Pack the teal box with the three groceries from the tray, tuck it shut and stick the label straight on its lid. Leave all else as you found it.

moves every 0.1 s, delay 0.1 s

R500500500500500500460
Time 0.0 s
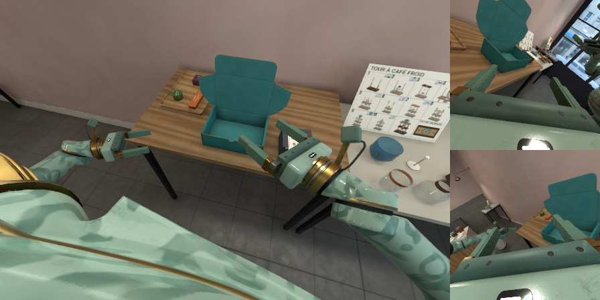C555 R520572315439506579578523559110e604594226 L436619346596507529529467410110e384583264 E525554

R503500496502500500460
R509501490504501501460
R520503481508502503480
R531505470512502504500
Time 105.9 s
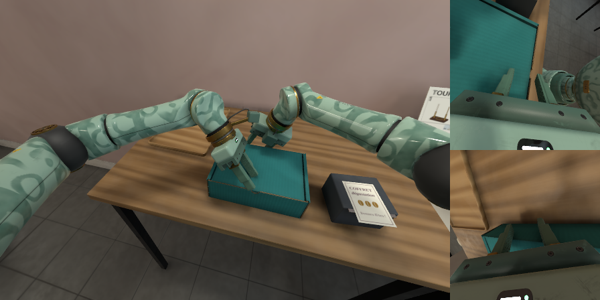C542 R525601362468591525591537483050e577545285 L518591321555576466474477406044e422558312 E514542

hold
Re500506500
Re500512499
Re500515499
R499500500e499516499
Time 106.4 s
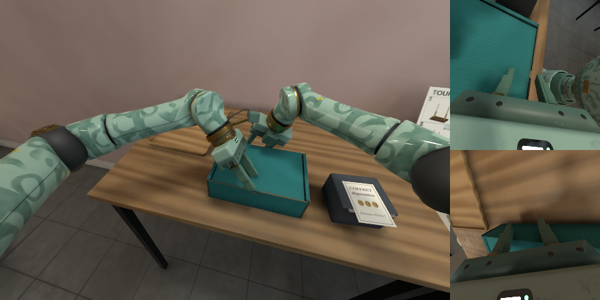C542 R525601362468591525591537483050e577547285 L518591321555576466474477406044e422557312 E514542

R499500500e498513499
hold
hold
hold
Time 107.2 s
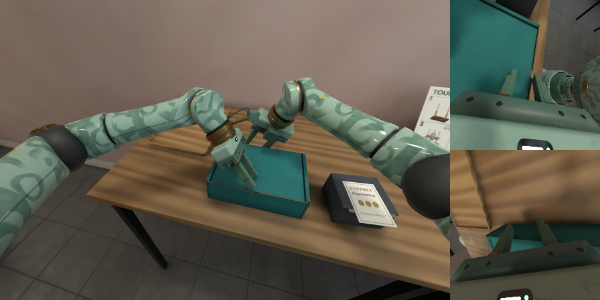C543 R526596362465590525590539482034e577550284 L518591321555576466475477406018e422557312 E514542

R522458472496505527500 L490483522505494496500
R524457464494505532500 L486489531507492495500
R525457460494506535500 L484492536508492494500
R526458460494506535500 L484493536508492494500
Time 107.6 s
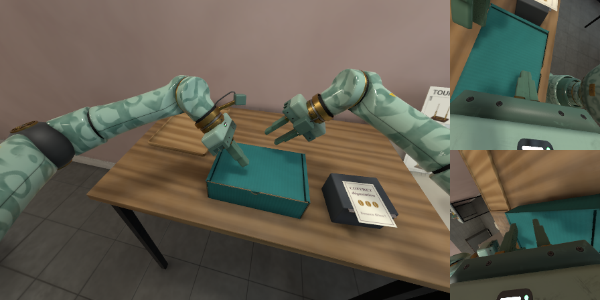C543 R535578351434571523566570472032e598554275 L513584332562575478483486403000e416555311 E514542

R528460457495507533500 L485494534508492495500
R528463454496507530500 L486494530508493495500
R528470452497507526500 L490495521505495496500
R527476450498508522500e525527440 L494497512503497498500
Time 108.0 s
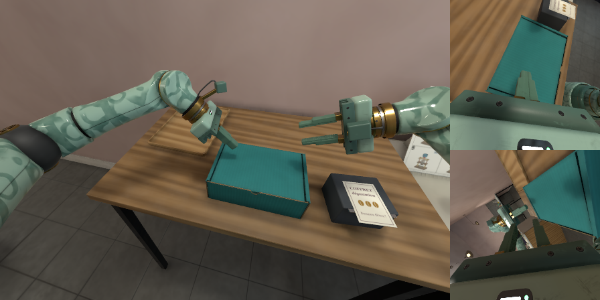C543 R546564335413541528530588464032e615567255 L507582345569572492491497400000e410555309 E514542

R527486446499509517500e523521432 L497499505502498499500
R526495446500509512500e521512427
R526507452501509507500e516503428
R526517459502509504500e513493430
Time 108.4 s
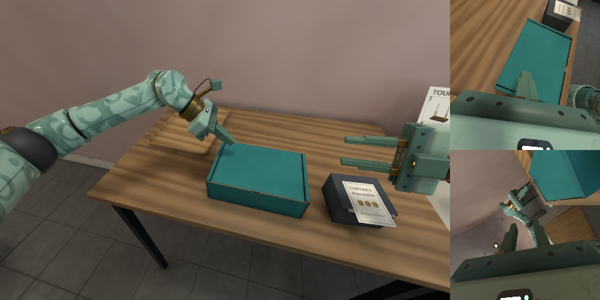C543 R559558310411517542500592461032e626575227 L505581348571570496495500400000e409555308 E514542

R527524465502508502500e507489436
R528531469502507500500e498497444
R530536472502507499500e488509450 L500499500
R532542475502507498500e482516455
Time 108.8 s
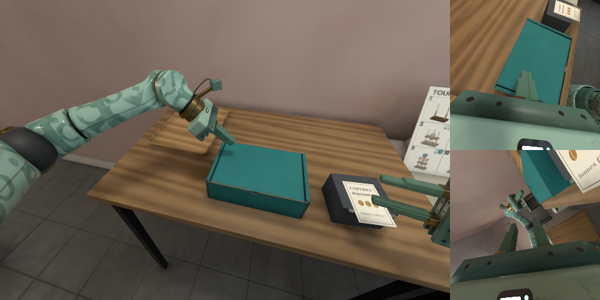C543 R571569296416515553494593464032e629573199 L505581348571570496495500400000e409555308 E514542

R534545478502508497500e479516461
R534547481502507496500
R529542484502506496500
R521531489502505497500
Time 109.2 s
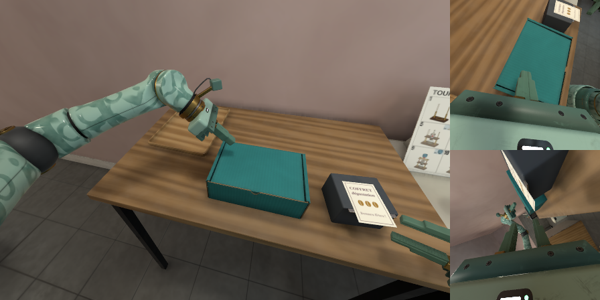C543 R586588287423516562494595468032e620580182 L505581348571570496495500400000e409555308 E514542

R512519493501503498500
R505509497
hold
hold
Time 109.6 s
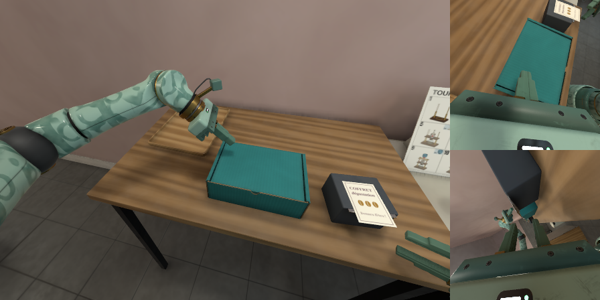C543 R590595285426517565495595470032e617582178 L505582348571570496495500400000e409555308 E514542

hold
R498499502
R495498505
R491497511
R489497516
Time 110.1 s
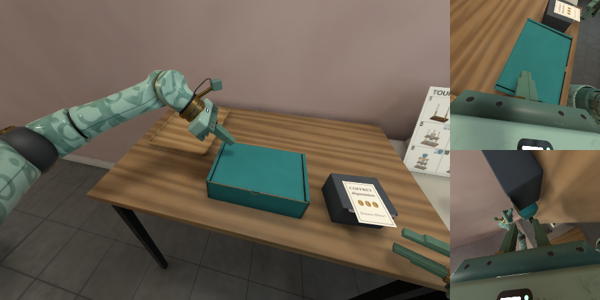C543 R589595286426517565495595469032e617582179 L505582348571570496495500400000e409555308 E514542

R489498517
R491498516
R494499512
R497499507500500500468
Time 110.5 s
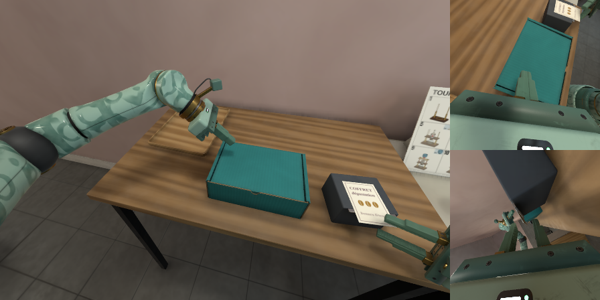C543 R584594294426517565495595469032e619583185 L505582348571571496495500400000e409555308 E514542

R499498503
R500497501
R500499500
R500500499
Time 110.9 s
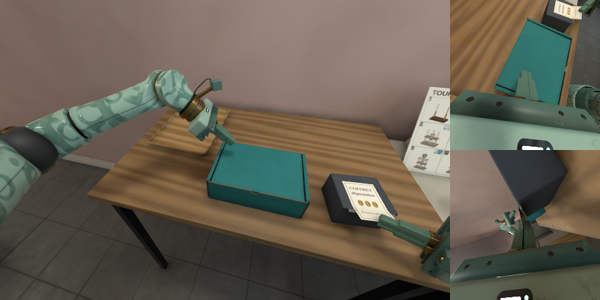C542 R584593295426516565495595471000e620584187 L505582349571570496495500400000e409555309 E514542

R500499499
R500499499
R500497499
R500493500
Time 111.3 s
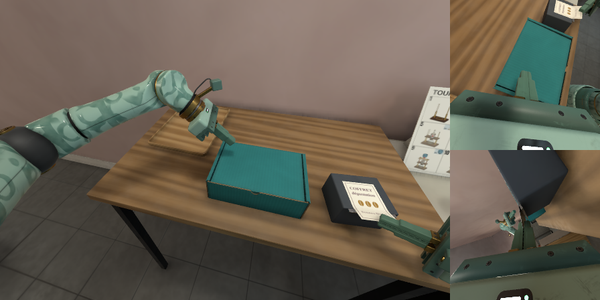C543 R584592295426517565495595470000e620583187 L505582348571570496495500400000e409555308 E514542

R500488502
R500483504
R501477505
R500472505500500499500
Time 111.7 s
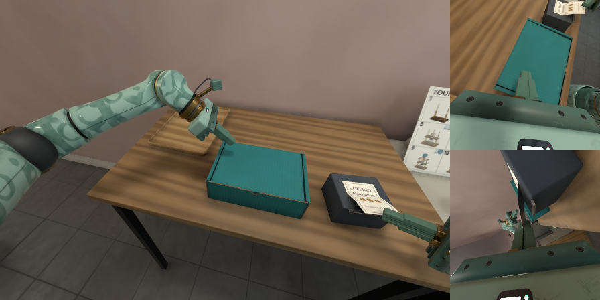C543 R584587297426517565495595469000e622581188 L505582348571570496495500400000e409555308 E514542

R495467506499501498500
R487466507499501496500
R475476512498501493500
R465488518496502490500e517472528
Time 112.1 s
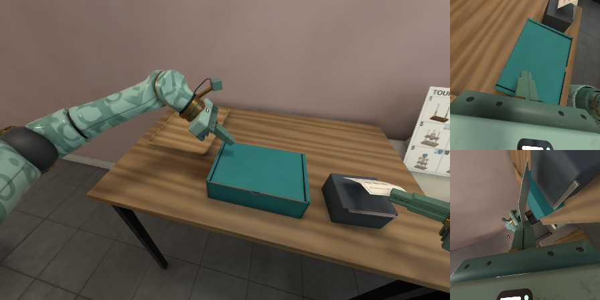C543 R580573300427522565499595468000e627573192 L505582348571570496495500400000e409555308 E514542

R460494520496503489500e509488539
R458495522497503490500e501508546
R455497523497503492500e493520554
R452499525498503495500e484524559
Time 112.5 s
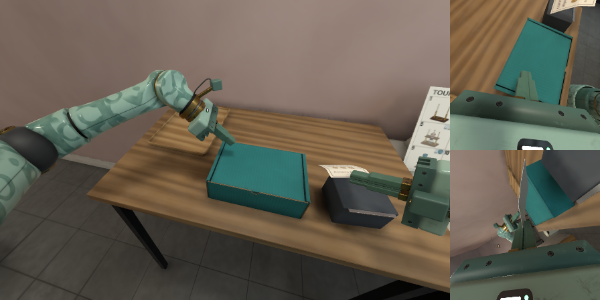C543 R563570309434536566512592462000e631568207 L505581348571571496495500400000e409555308 E514542

R449500526498503497500
R448502526499503500500
R449504526500503502500
R451505525500503504500
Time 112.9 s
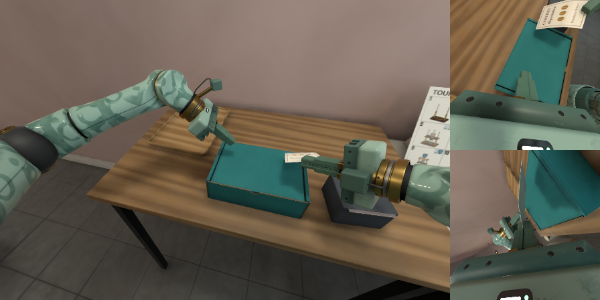C543 R542571320438539568512591460000e623579232 L505582348571571496495500400000e409555308 E514542

R459504520500502504500
R471503514500501503500
R483502508500501502500
hold
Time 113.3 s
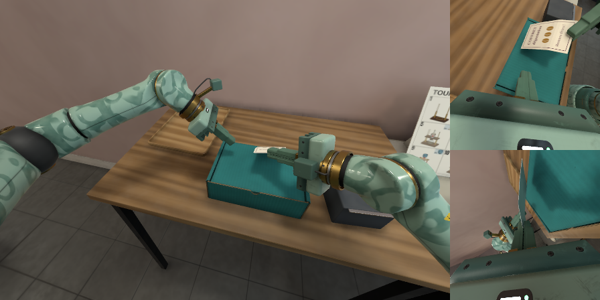C543 R528572328438536569507591459000e609587246 L505582348571570496495500400000e409555308 E514542

hold
hold
R499503498500500502500
R497507497500500506500
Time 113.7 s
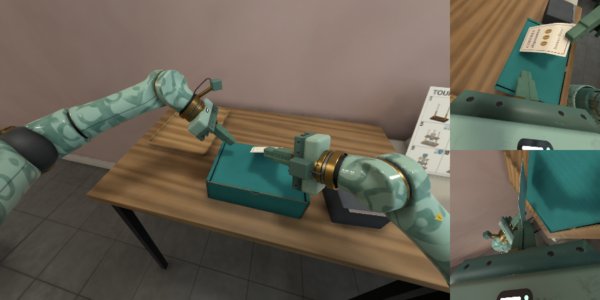C543 R526573329438535570506591459000e607588247 L505581348571570496495500400000e409555308 E514542

R496513496500500511500e495517482
R496518494498501514500 L501500499
R497519493491501512500 L506500499
R497518494485501509500 L512501499
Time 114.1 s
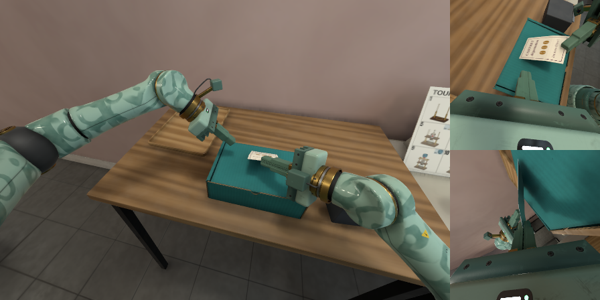C543 R524580327433527569491589456000e605595240 L506582348571570496495500400000e409555308 E514542

R498518495482500506500 L522503499
R499516495482500504500 L532505498
R500511496486500503500 L537505498500499500500
R499507497491500502500 L537506498
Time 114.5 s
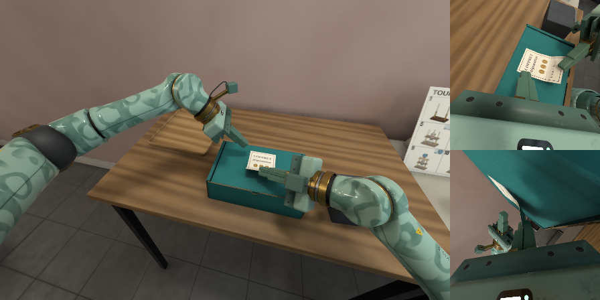C543 R524587325431537562483575436000e604596239 L517584348571571496495500400000e416556311 E514542

R499503498496500501500 L531510497
L523515496
L514516497
L507513498
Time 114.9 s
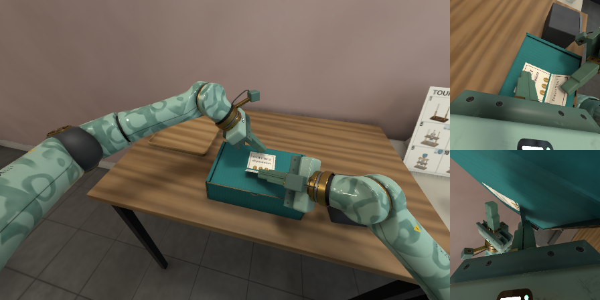C543 R523588325430539560482571432000e603596240 L529589347571571497495500400000e427559313 E514542

L502509499
L500505499
L500503500
hold
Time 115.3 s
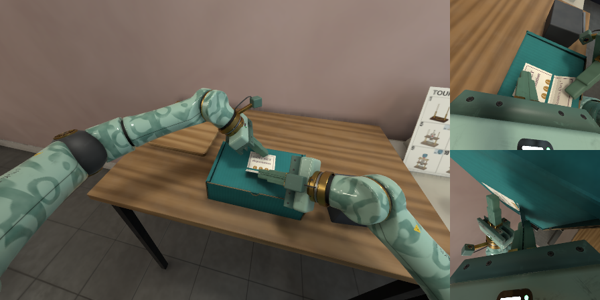C543 R524588325430539560482571432000e604596240 L530592347571570497495500400000e429561313 E514542

hold
R500500499499500500518
hold
hold
hold
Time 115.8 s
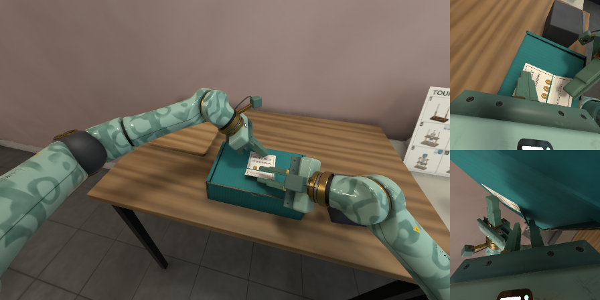C543 R524588325430539560481571432018e604596240 L530592347571570497495500400000e429561313 E514542

R500497499
R501496501
R501496499
R501497495
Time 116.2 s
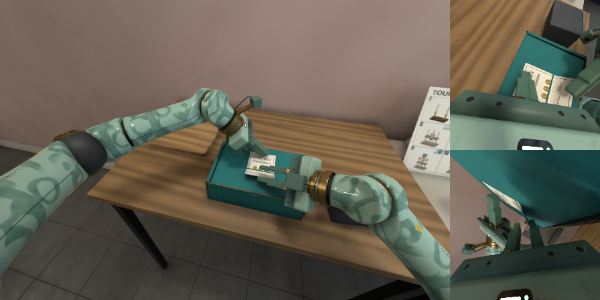C542 R524587324430540559482571432018e604596240 L530592347571570497495500400000e429561313 E514542

R501498488
R501499479e509499487
R498502470
R495508463500499500500
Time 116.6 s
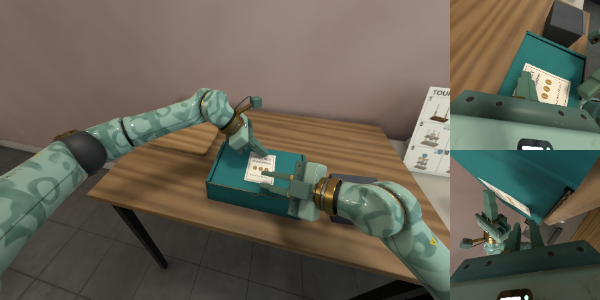C543 R524587317430540560482571432018e606596237 L530592347571570497495500400000e429561313 E514542

R494517468 L500503498
R495526483500499501500 L499503496
R497527496 L498503491
R499518502501499501500 L496503485
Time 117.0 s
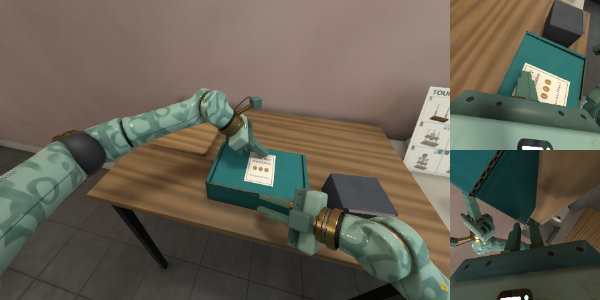C543 R522594307430539559482571431018e607599226 L530592347571570497496501400000e428561313 E514542

R501508503 L494503480
R501504503 L494504479
L494503479
L494503477
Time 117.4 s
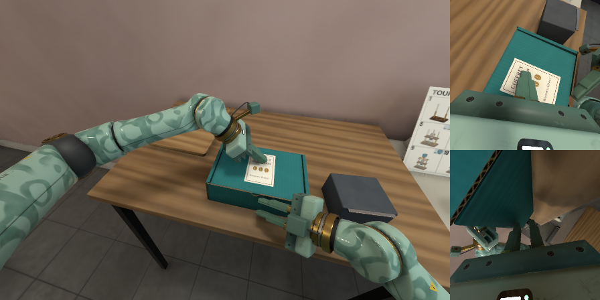C543 R522598308428538559482571432018e606601223 L528592340571570498496501400000e424562312 E514542

L494503478
L495503477
L494503478
L495503479
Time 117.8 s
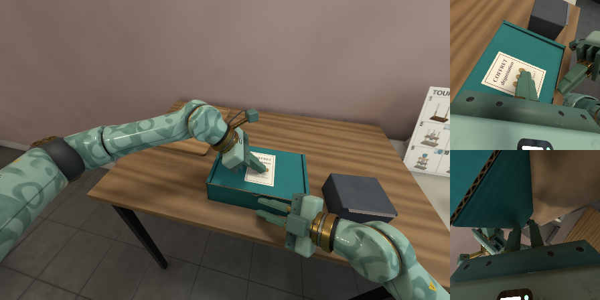C543 R522599308428538559482571432018e606601223 L526592331571570498496501400000e419563310 E514542

L495503482
L497503486
L498503491
R500499501
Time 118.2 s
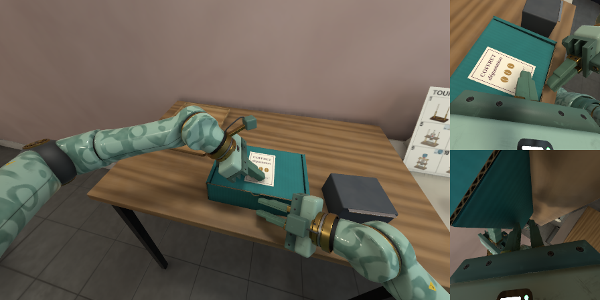C543 R522599308429538559482571432018e606601223 L524592325571570498496501400000e416563309 E514542

hold
hold
R504497497 L498496498499500501530
R509494493500500500540e511492495 L495489499499500501540
R519488488500500500540e521484489 L483478504500500500540
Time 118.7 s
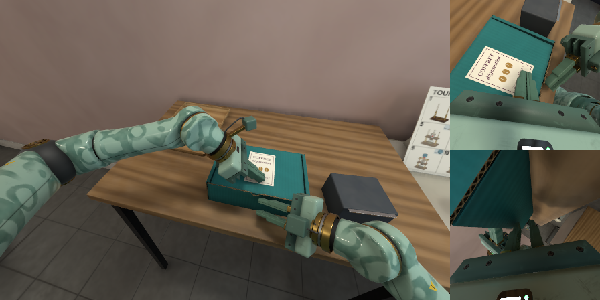C543 R522599307429538559482571432018e607600223 L524592324571570497496500400015e416563309 E514542

R529480485500500500537 L467471508500501500520
R538472486 L454471511
R543467490 L447473513
R543466492 L446476514
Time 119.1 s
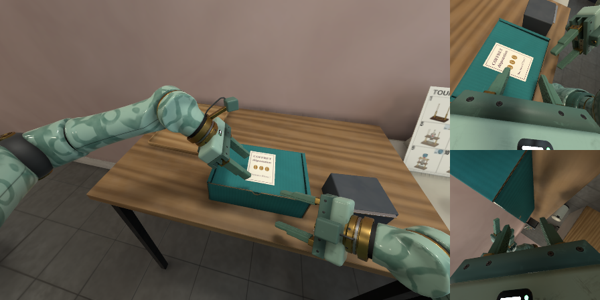C543 R534591302429539559482571432060e618591216 L511581327571570497496501400060e405557306 E514542

R540469493 L449477513
R530476495 L461482510
R519484497 L475489507
R509493499 L488495504
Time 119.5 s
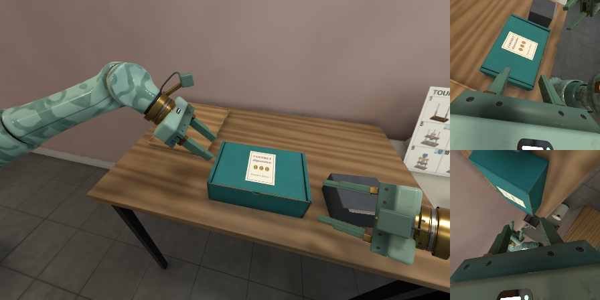C543 R551578299429539559482571432060e628575208 L491572332571570497495501400060e392551298 E514542

hold
R500499499
R500499499 L500500499
hold
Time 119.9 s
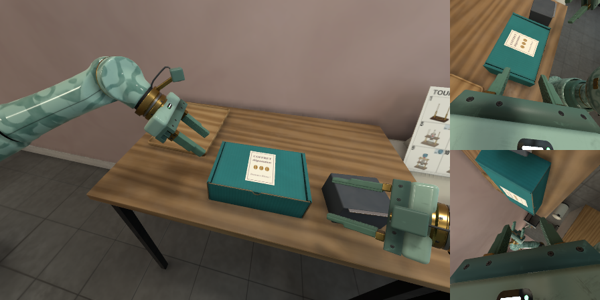C543 R553576298429538559482571432060e629573207 L488570333571570497495500400060e390550297 E514542

hold
hold
hold
hold
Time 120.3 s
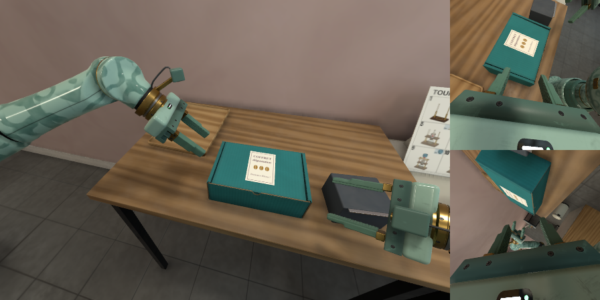C543 R553576298429538559482571432060e629573207 L488571333571570497495500400060e390550297 E514542

hold
hold
hold
hold
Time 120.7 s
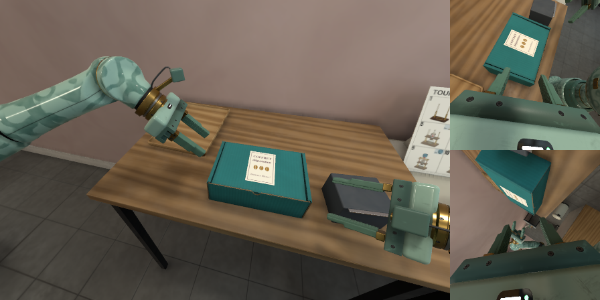C543 R553576298429538559482571432060e629573207 L488571333571570497495500400060e390550297 E514542

done
